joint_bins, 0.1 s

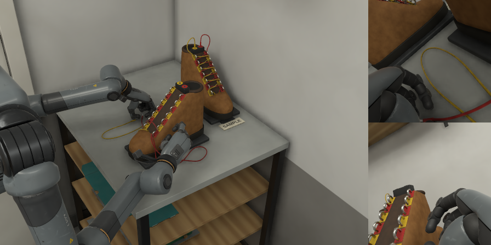R joints -4 19 -29 100 -6 8 71, 567 -49 112, 45 84 -31, 80 -23 55, 3, tips 18 33 107, 25 60 109, 6 44 75, -13 40 67. L joints 17 27 -23 95 19 -65 22, 620 213 8, -1 0 -100, -99 14 1, 5, tips 17 -31 108, 25 -62 108, 6 -44 75, -13 -40 66. Torso joints 662. Base. Camera -100 -944 951, 51 64 -58, 78 -62 0

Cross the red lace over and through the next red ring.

128 128 128 128 128 128 128 8 128 128 128 128 128 128 128 128 128 128 128 128 127 127 128 127 123 128 133 14 128 128 128 128 128 128 128 128 128 128 128 128 128 128 128 128
